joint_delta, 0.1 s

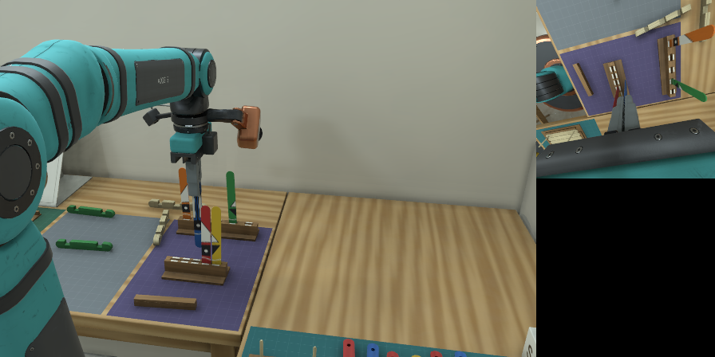R joints 12 -16 115 0 80 88, 480 -91 176, 0 0 -100, 98 -18 0, 1. Camera -426 -215 594, 92 -2 -40, -1 -100 1

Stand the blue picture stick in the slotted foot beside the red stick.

R504474527506503495499
